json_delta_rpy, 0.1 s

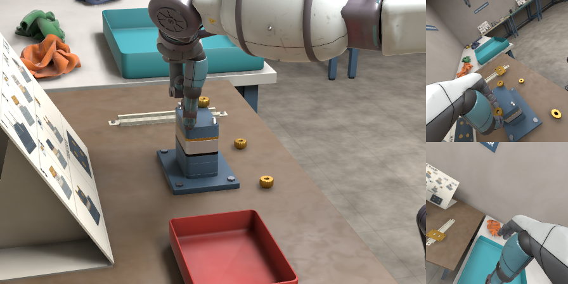R 545 -429 445, 0 0 -100, 100 0 0, 119, tips 21 -14 152, 30 130 154, 6 130 155. L 726 203 133, -1 1 -100, -4 100 1, 8, tips 20 -37 153, 24 -76 154, 9 -55 84. Camera 837 1342 585, -12 -91 -40, -99 13 1

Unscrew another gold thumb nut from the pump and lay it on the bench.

{"right": {"position": {"x": 0.1, "y": 0.1, "z": 0.0}}, "left": {"position": {"x": 0.0, "y": 0.6, "z": 0.1}, "rotation": {"roll": -0.1, "pitch": 0.0, "yaw": 8.2}, "grip": 0.00, "middle": {"middle_x": 0.0, "middle_y": -0.1, "middle_z": -2.0}}}
